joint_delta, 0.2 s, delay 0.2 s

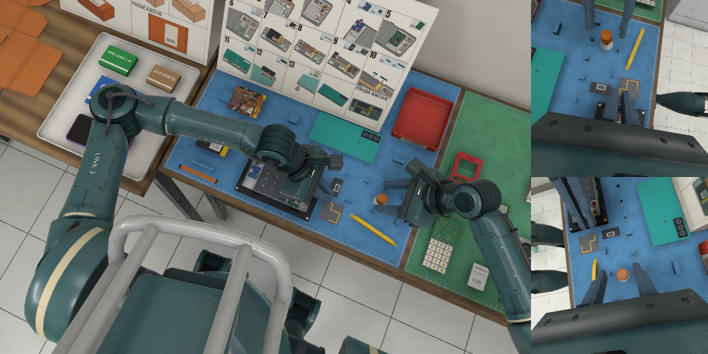R joints 66 63 -69 107 106 -70 -52, 433 -196 52, 0 56 -83, 100 -1 0, 46. L joints 78 24 -87 107 -96 57 -9, 390 -80 44, 0 -57 -82, -100 2 -1, 8. Torso joints 317. Base. Camera 128 -62 949, 26 12 -96, 40 -92 -1

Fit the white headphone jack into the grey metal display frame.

R494500498500495508498500 L490568491603471499536501 B500500500
